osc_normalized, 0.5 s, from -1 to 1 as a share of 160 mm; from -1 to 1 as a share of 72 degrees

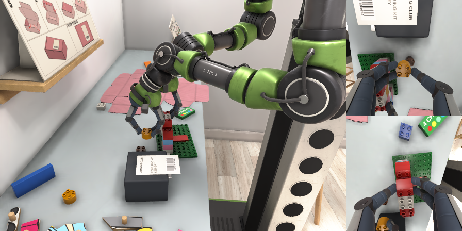R 313 -59 847, -2 -2 -100, -98 -18 3, 25, tips 0 -21 143, 12 21 146, -12 21 146. L 359 58 851, 0 0 -100, 100 4 0, 25, tips 0 21 145, 12 -22 146, -12 -19 146. Base. Camera 254 698 1281, 3 -86 -50, -100 -6 3

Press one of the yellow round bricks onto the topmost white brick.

[0.004, -0.004, 0.024, -0.004, 0.013, 0.000, 0.84, 0.000, 0.000, 0.000, 0.000, 0.000, 0.000, 0.000, -0.007, -0.006, -0.002, -0.001, 0.001, 0.000, 0.000, 0.000, 0.84, 0.000, 0.000, 0.000, 0.000, 0.000, 0.000, 0.000, 0.000, 0.000, 0.000, 0.000, 0.000]
